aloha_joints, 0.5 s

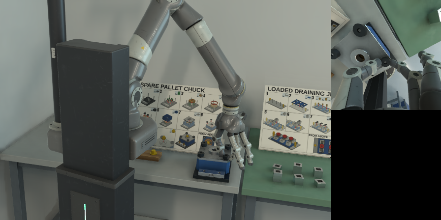R joints 2 37 -48 126 37 43 17, 365 -293 846, 0 0 -100, -40 -92 0, 21, tips 0 -24 175, 30 95 177, 0 20 178, -30 105 172. Torso joints 742. Base. Camera -1125 -732 1575, 85 41 -34, 44 -90 3
[0.036, 0.645, -0.837, 2.206, 0.642, 0.752, 0.302, 0.14, 0.000, -0.024, 0.175, 0.030, 0.095, 0.177, 0.000, 0.020, 0.178, -0.030, 0.105, 0.172, 0.742, 0.000, 0.000, 0.000]

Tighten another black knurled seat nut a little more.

[0.035, 0.647, -0.840, 2.203, 0.642, 0.756, 0.311, 0.22, 0.000, -0.031, 0.176, 0.030, 0.110, 0.169, 0.000, 0.027, 0.178, -0.030, 0.114, 0.166, 0.742, 0.000, 0.000, 0.000]
